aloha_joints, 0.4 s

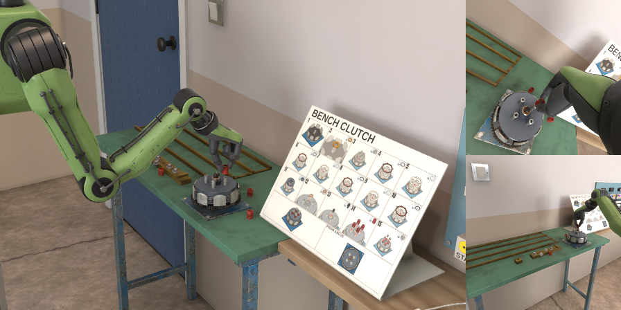R joints 14 -4 115 -91 -4, 528 -128 120, 2 2 -100, 100 7 2, 4, tips 15 34 124, 16 61 125, 7 45 63, -10 42 56. Torso joints 714. Base. Camera -138 -1597 844, 39 83 -40, 91 -42 1
[0.251, -0.063, 2.008, -1.594, -0.070, 0.04, 0.015, 0.034, 0.124, 0.016, 0.061, 0.125, 0.007, 0.045, 0.063, -0.010, 0.042, 0.056, 0.714, 0.000, 0.000, 0.000]

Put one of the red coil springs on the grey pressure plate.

[0.245, -0.064, 2.006, -1.586, -0.067, 0.00, 0.016, 0.045, 0.121, 0.017, 0.050, 0.122, 0.007, 0.045, 0.063, -0.010, 0.042, 0.056, 0.714, 0.000, 0.000, 0.000]
